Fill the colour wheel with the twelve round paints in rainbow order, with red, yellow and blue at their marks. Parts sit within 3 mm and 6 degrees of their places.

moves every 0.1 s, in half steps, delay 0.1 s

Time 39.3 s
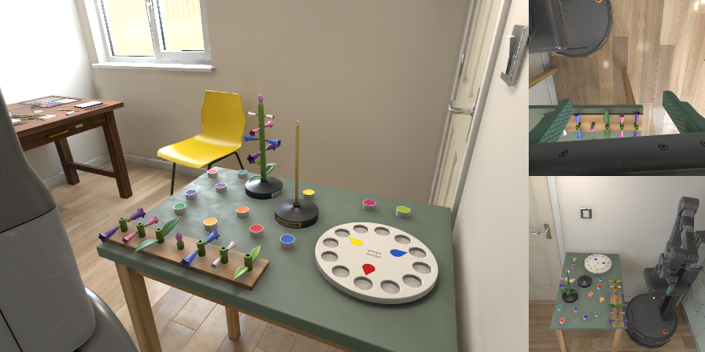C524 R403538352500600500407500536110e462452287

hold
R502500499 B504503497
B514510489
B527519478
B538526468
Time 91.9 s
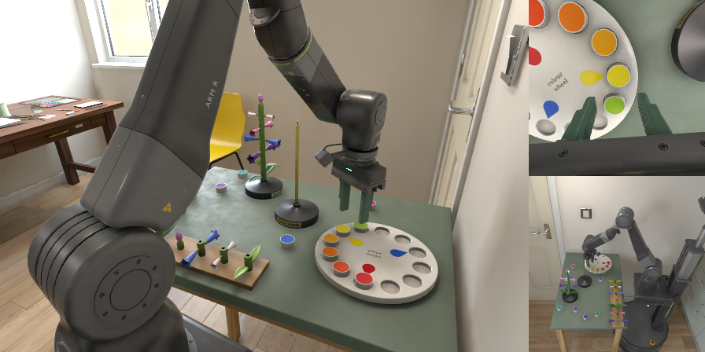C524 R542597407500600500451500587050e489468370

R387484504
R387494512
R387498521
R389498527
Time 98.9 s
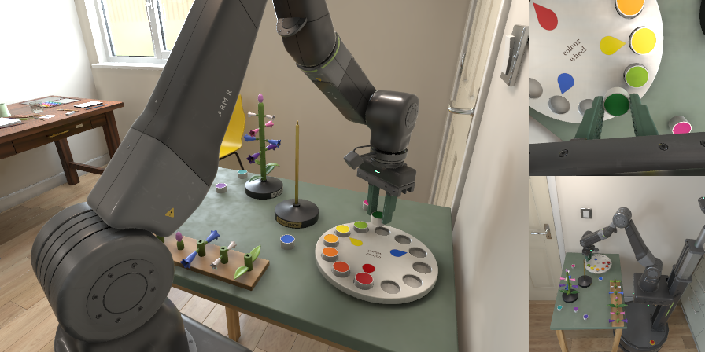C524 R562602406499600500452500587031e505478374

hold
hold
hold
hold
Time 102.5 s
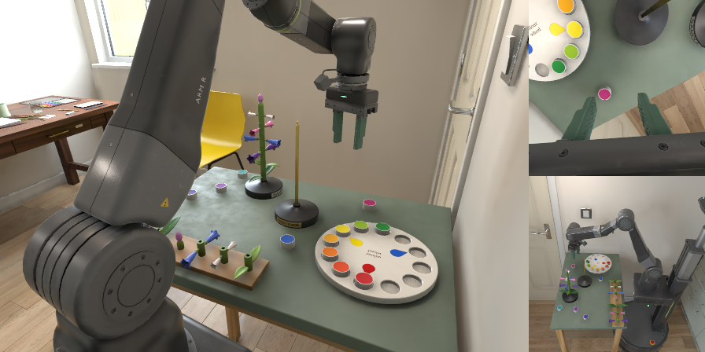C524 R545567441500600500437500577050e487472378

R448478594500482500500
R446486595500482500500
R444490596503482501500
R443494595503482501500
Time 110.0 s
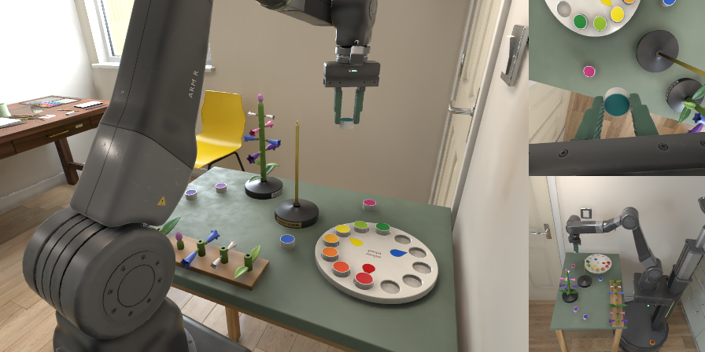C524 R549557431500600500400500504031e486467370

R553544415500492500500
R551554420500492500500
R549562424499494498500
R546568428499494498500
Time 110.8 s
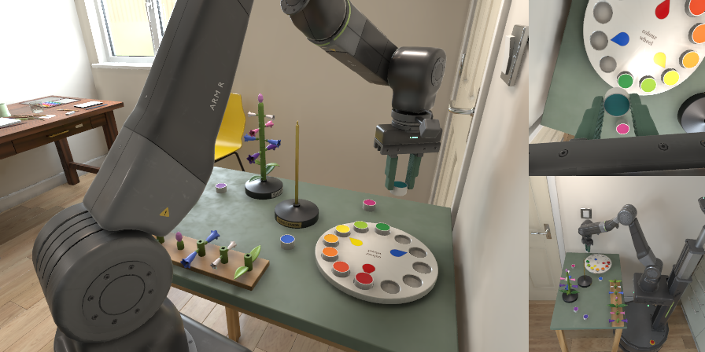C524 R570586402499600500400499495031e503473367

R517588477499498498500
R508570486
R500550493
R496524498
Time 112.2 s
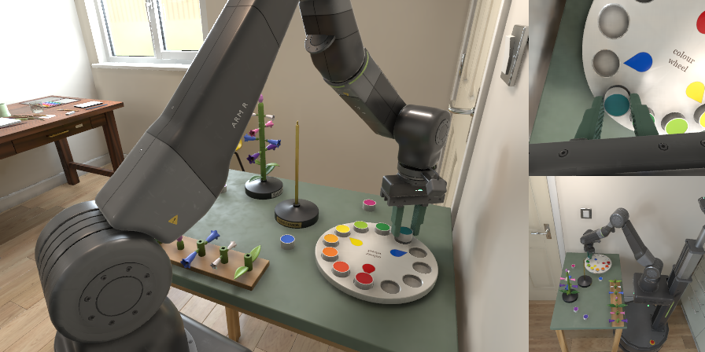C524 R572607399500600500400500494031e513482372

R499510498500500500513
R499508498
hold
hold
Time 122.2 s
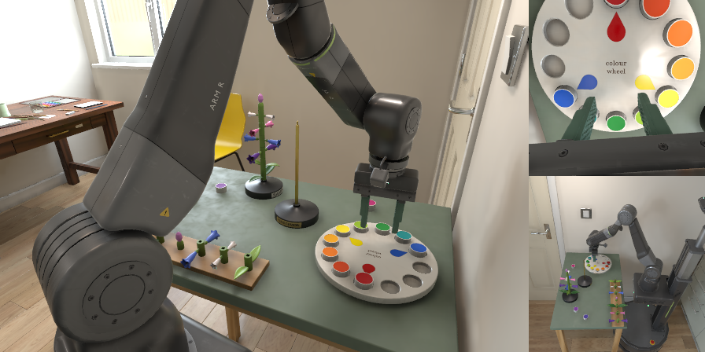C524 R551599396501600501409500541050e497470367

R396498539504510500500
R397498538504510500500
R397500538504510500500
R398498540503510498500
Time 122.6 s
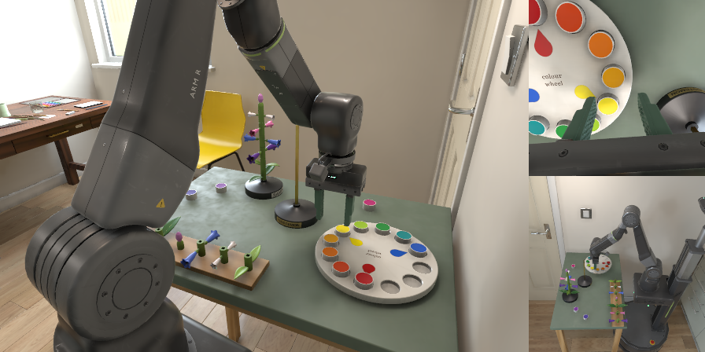C524 R529599404502600504412500548050e484466369

R399498541502510499500
R400498543503510501500
R401500545504508500500
R402498547504508500500
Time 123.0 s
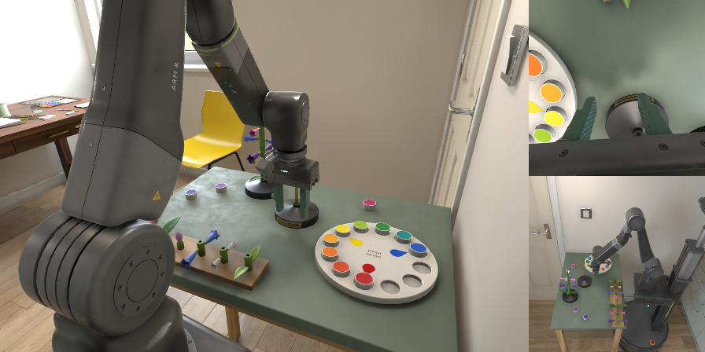C524 R505599415504600505416500555050e472463371

R402498549503510498500
R403500551502510499500
R406500554503510501500
R408500557504510500500
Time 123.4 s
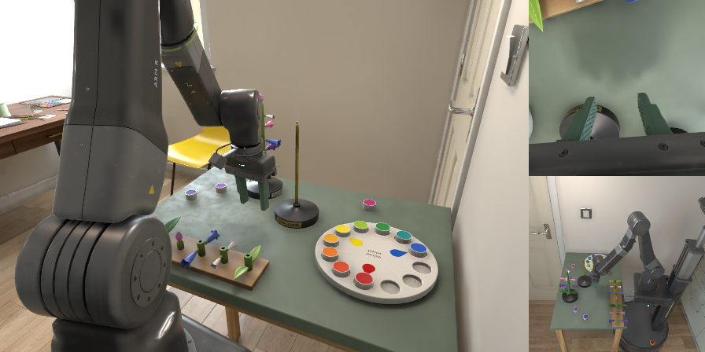C524 R487599424506600507420501560050e461464374

R409498559503510498500
R411498562502510499500
R416498567503510501500
R417500568504510500500
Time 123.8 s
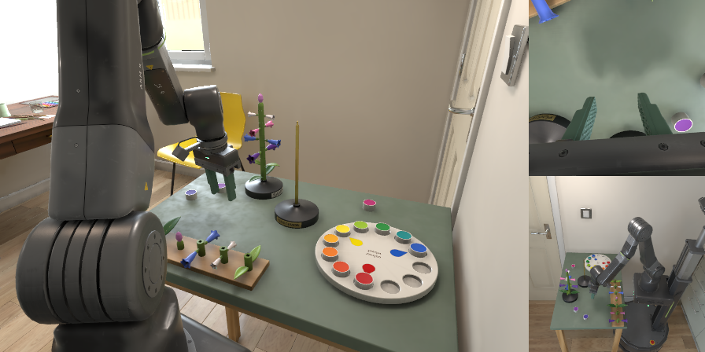C524 R468599437508599508425501566050e450466379

R421500571503510498500
R424502573503508498500
R432510571503508501500
R440516564503506501500
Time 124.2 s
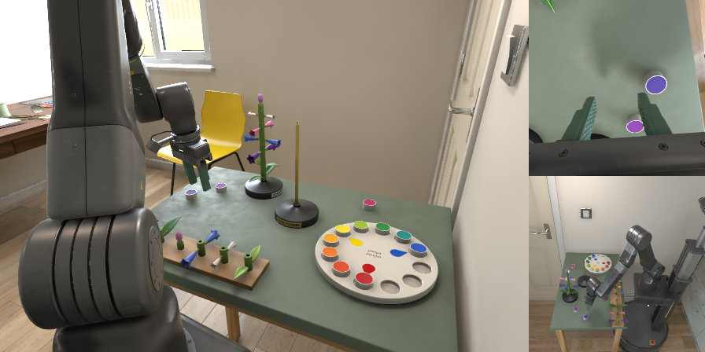C524 R451600453510599509429501571050e441472387

R458522547502504499500
R475524528
R491516512
hold
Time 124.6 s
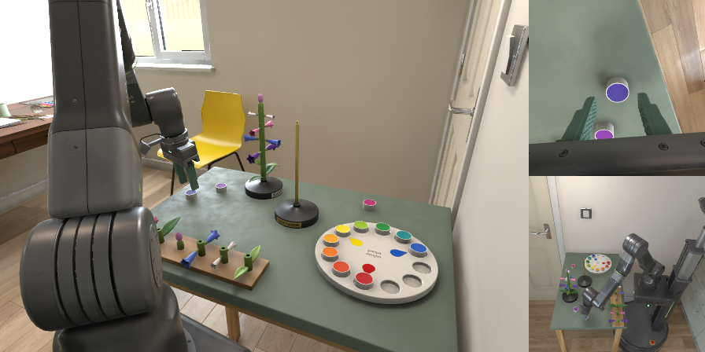C524 R445605460511599509431501572050e437477393

hold
hold
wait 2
R504498495
hold
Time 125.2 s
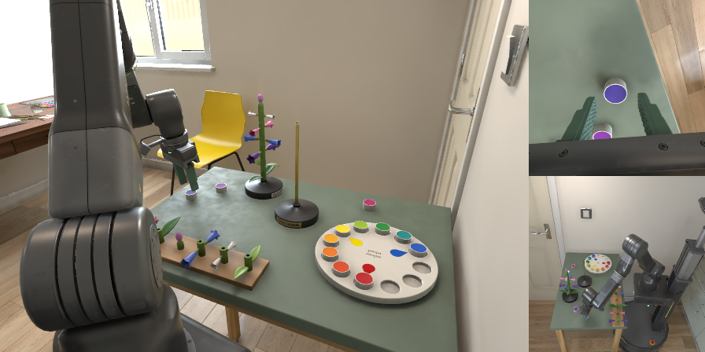C524 R445605460510599509431500572050e437477393

hold
R501498497
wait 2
R501510497
R501526497
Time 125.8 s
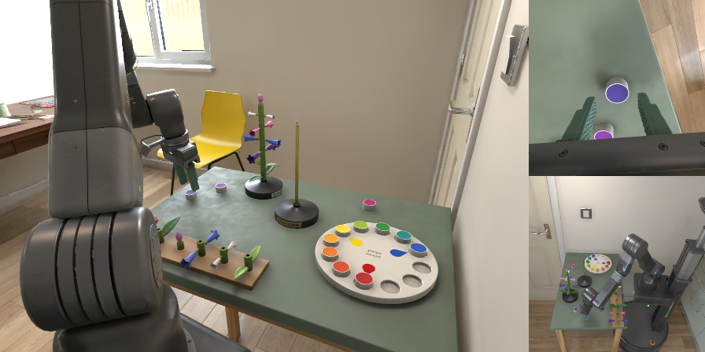C524 R445605460510599509431500572050e437477394

R500530500
R500524500
R501514497
hold
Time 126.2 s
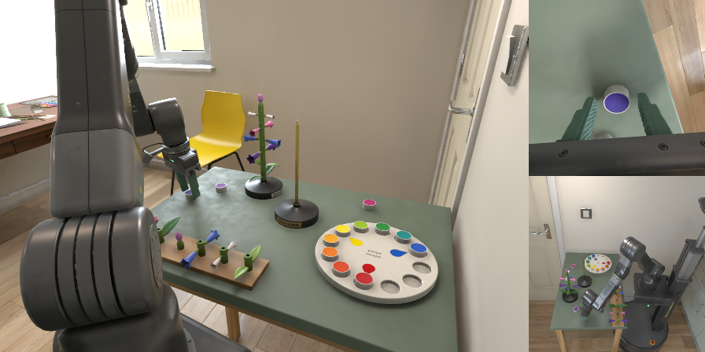C524 R445611460510599509431501572050e436480397

hold
R499498498501500502478
hold
R502498499500500500500
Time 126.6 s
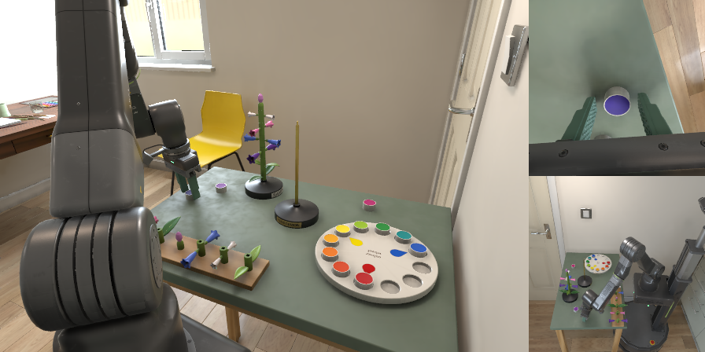C524 R445611460510599510431500572050e437480397

hold
hold
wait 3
R501478495
R506456490
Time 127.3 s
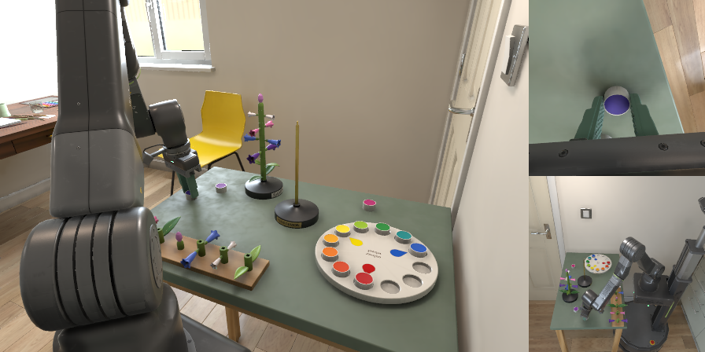C524 R445611460510599509431500572031e437480396

R524444466500502500500
R545448442500504500500
R563460425500506500500
R572476420500506500500
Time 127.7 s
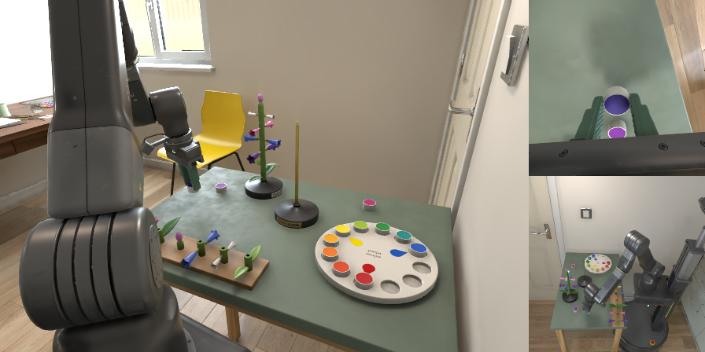C524 R452600452510599510432500573031e443470385

R577488421500506500500
R581496424
R585498426499504498500
R587498427499506498500
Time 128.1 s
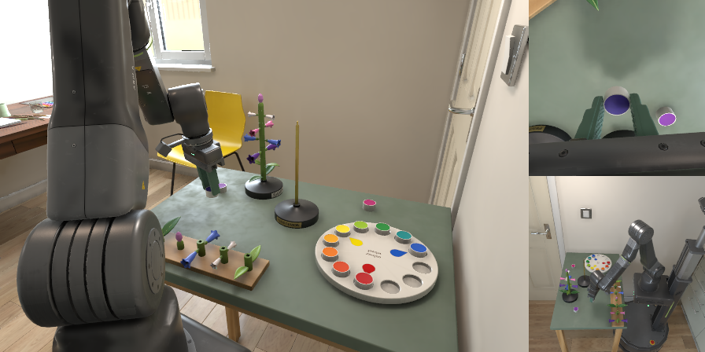C524 R469598436510599509435499576031e451465377

R589498431499506498500
R591500434500506500500
R593500437500506500500
R595498441499506498500
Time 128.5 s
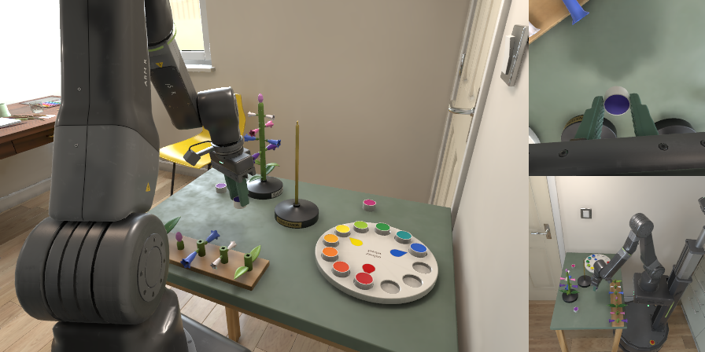C524 R488598422510599509438499578031e461462371

R596498443499506498500
R597498444499506498500
R598500446499506498500
R596500447501506497500
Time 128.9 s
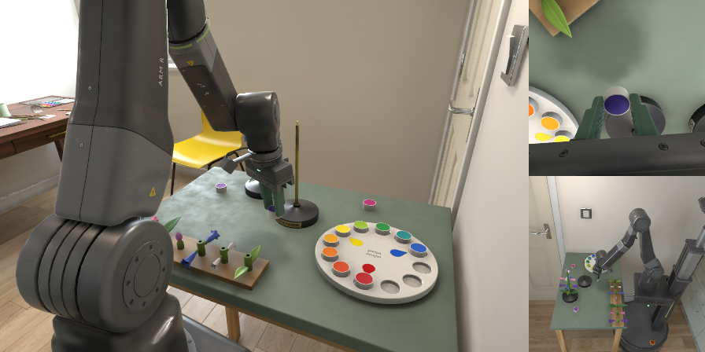C524 R509598410511599508441500581031e472462367

R597500449502506499500
R599498448500506500500
R600498450499506498500
R599498448499506498500
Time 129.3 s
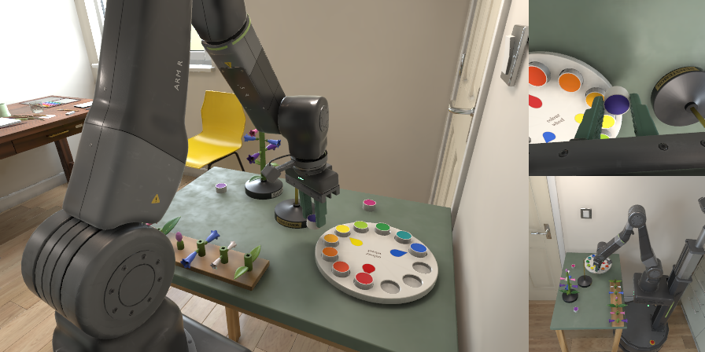C524 R530598399511599508445499583031e483463364

R599498448
R599498448499504498500
R596500447499506498500
R594500446499506498500
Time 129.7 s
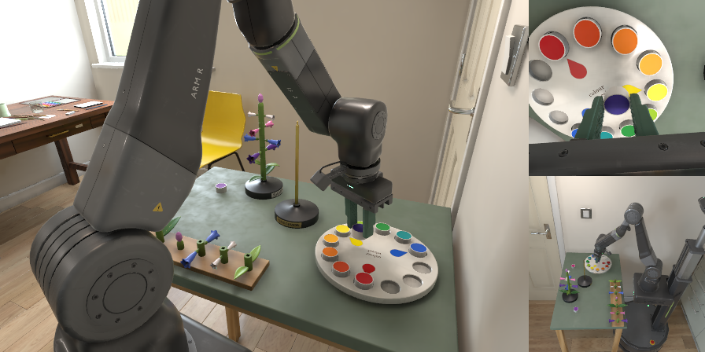C524 R551598389511599508448500585031e495466360

R589504447499506498500
R580510450499506498500
R556518461
R534520476500502500500
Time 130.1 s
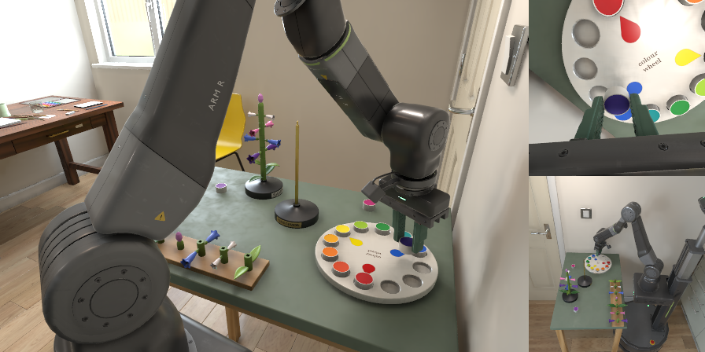C524 R569600378512599507451500587031e506471357

R515512489
hold
R497498499
hold
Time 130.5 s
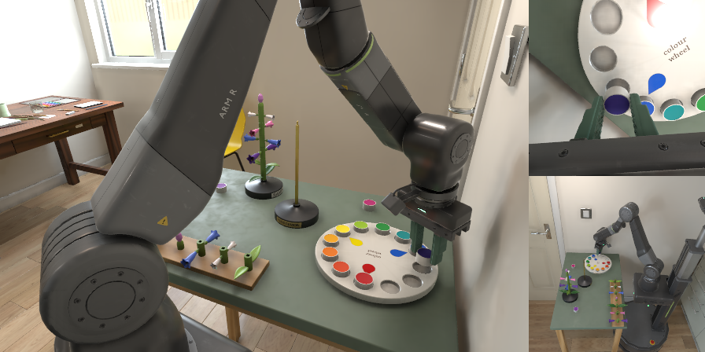C524 R573602376512599507452500588031e509473357

hold
hold
R496498500
R494498501
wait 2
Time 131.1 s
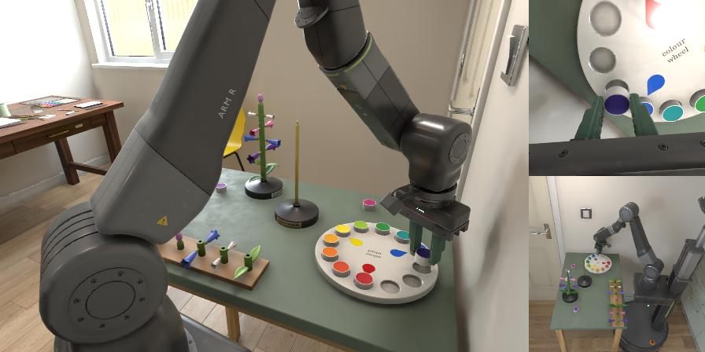C524 R572602376512599507452500588031e508472358

hold
R498510501
R498520501
R499522498
R499518498
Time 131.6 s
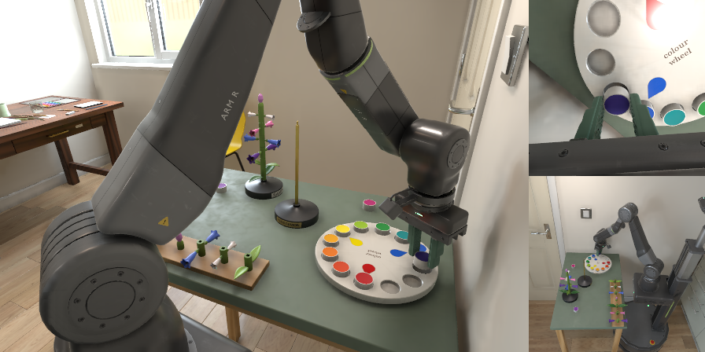C524 R572606376512599507452500588031e510474359

R497514499
R497508499500500500513
R497502499
hold
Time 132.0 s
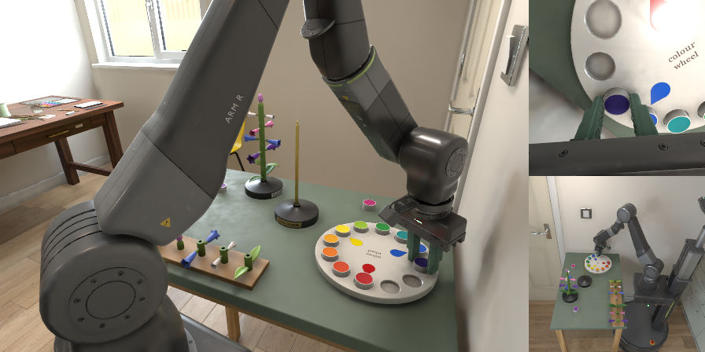C524 R572608376512599507452500588031e512476360

hold
hold
hold
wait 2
R496480500
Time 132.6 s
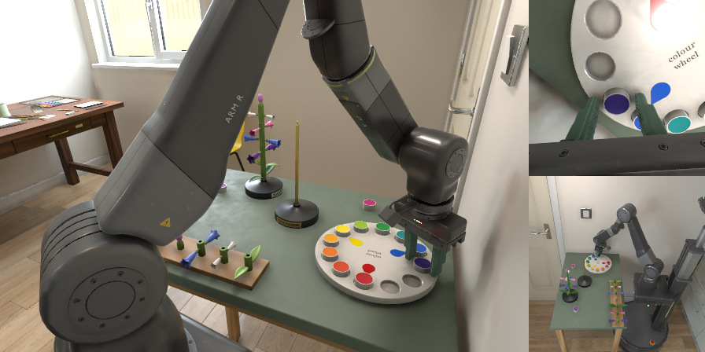C524 R572608376512599507452500588044e512476360

R489460504499500498506
R465450520500500500500
R438454537
R419466548499502503500
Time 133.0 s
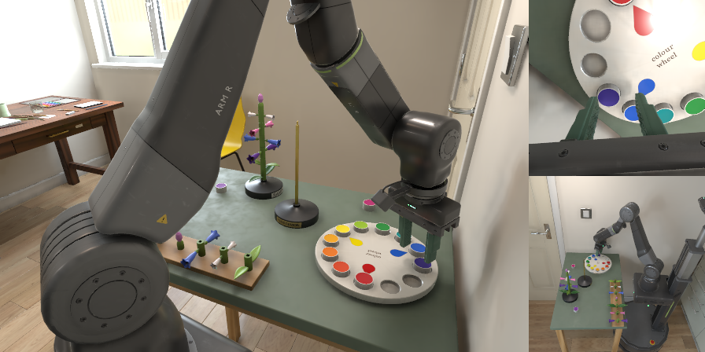C524 R566600380512599507452500588050e503470359

R411478553498502504500
R406490554498502504500
R405496555499502503500
R405500555499502503500
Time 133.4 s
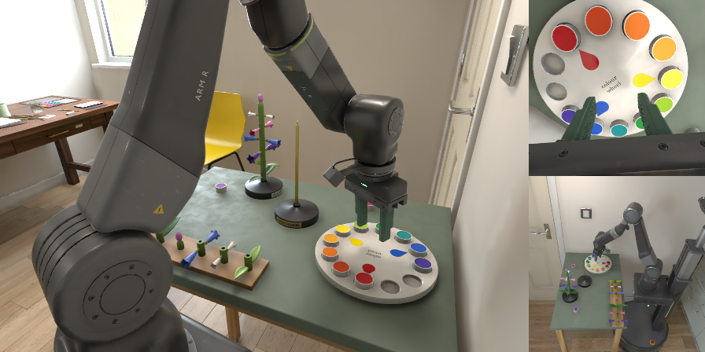C524 R546597391510599505453500589050e490465362

R406498554500502504500
R406500554500502504500
R406500554499502503500
R407498555498502504500
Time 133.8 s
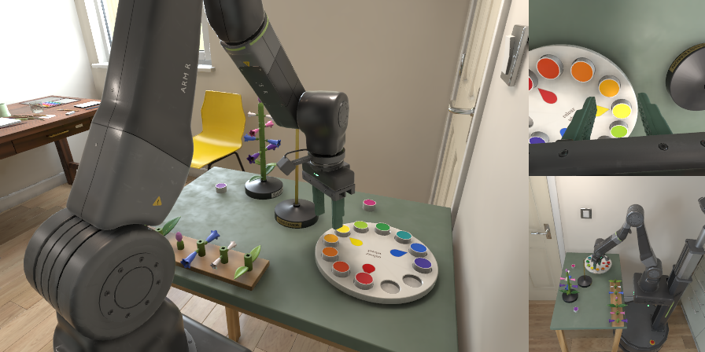C524 R526597403508600504455500589050e480463366

R407498555
R408500557500502504500
R409500559500502504500
R411500562500502504500
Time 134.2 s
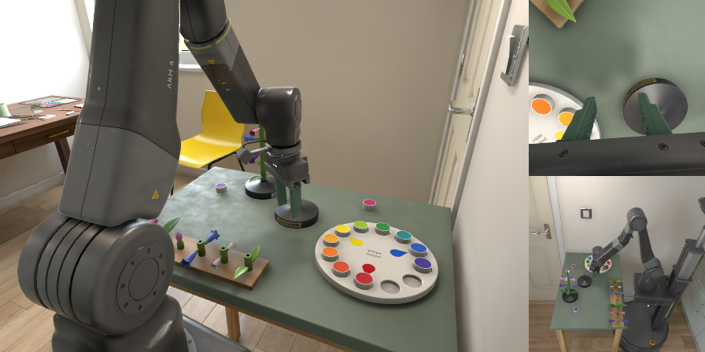C524 R507597415506600502456501590050e470463371

R414500563
R415498565500502504500
R417498568
R421498571500502504500
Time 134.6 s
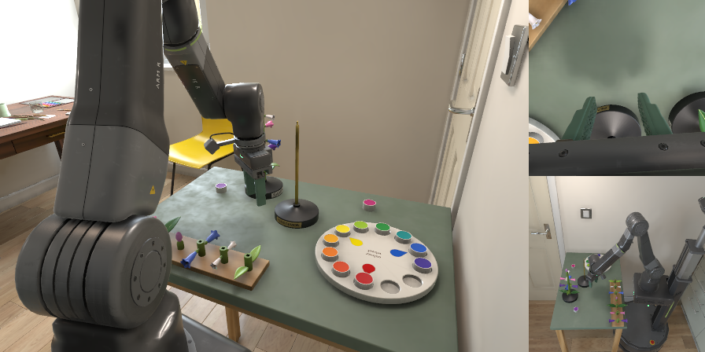C524 R488597429504600502458500591050e461465377

R425500575498502504500
R431498581498502504500
R438500584500502504500
R447502588
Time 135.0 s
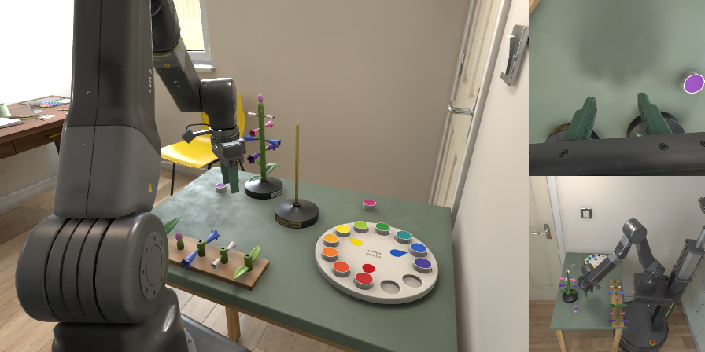C524 R473597446502600500459501591050e455470385

R456508592500502504500
R469516591
R482524582
R492530555
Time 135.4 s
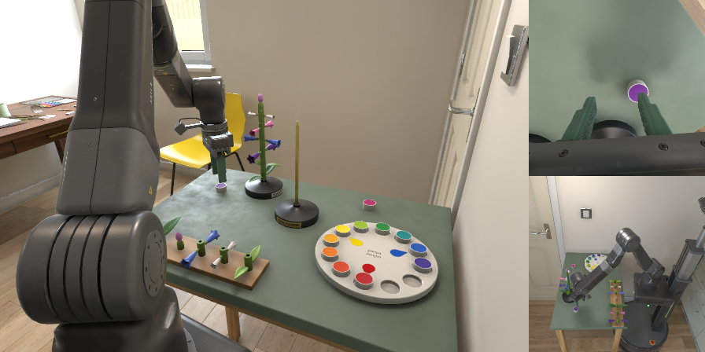C524 R466600465500600500460501592050e451479398

R499528531
R501516511
R501504502
hold
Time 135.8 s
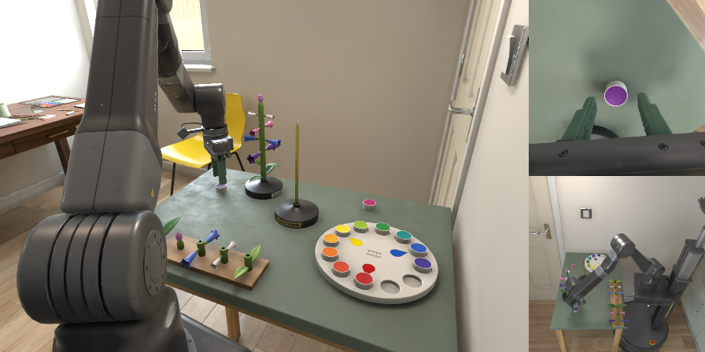C524 R465605469500600500460500592050e451483402

hold
hold
hold
R504498495
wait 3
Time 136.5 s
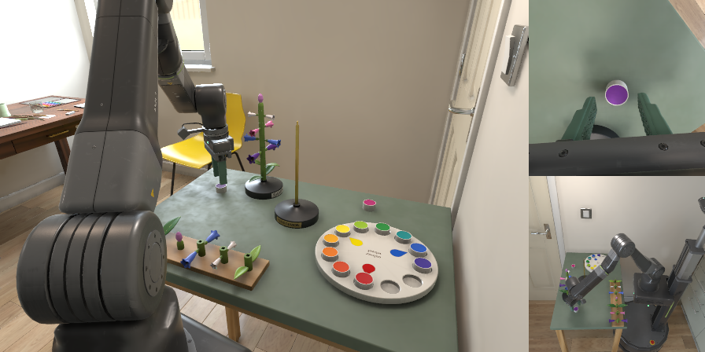C524 R466605469500600500460500592050e451483402

R501514497
R501530497
R501534497
R501524497
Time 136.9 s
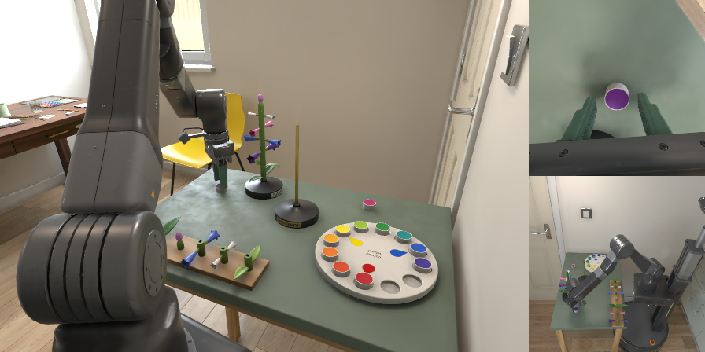C524 R466610469500600500460500592050e451486404

R501512497
hold
hold
R499498498500500500478
hold
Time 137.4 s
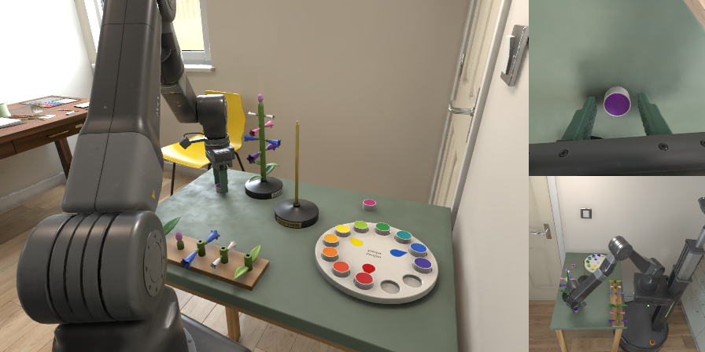C524 R466611469500600500460500592050e451487405

R501498497
hold
hold
hold
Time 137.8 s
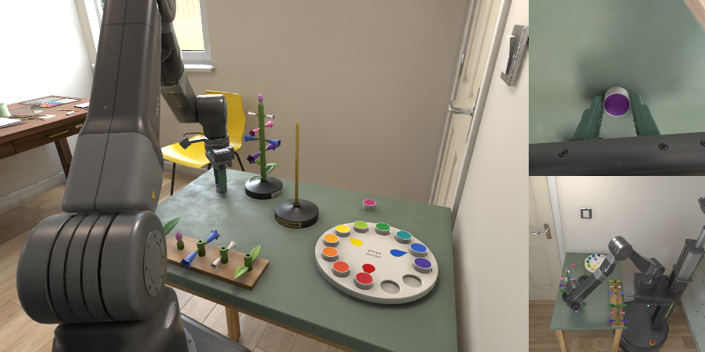C524 R466611469500600500460500592031e451487405

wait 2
R500478496
R500458488
R503446461
R508448433
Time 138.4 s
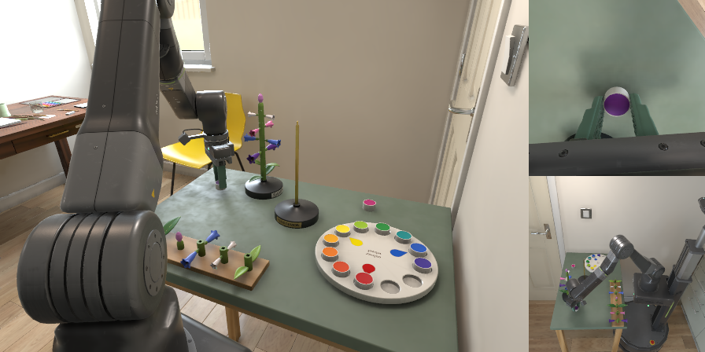C524 R466606467500600500460500592031e451482400

R517458412
R524474401
R535488400
R545494401
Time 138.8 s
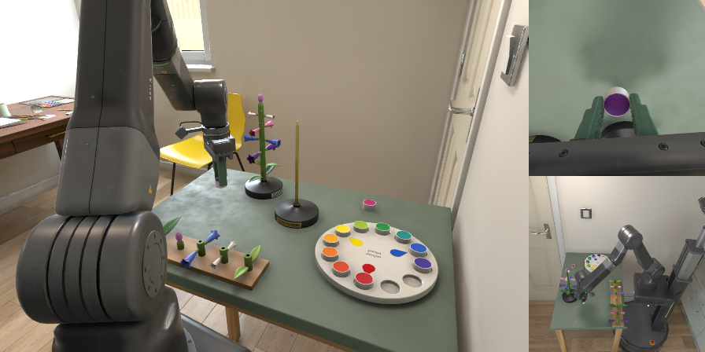C524 R470599449500600500460500591031e454471387

R554498405
R560498411
R567500416
R572500420
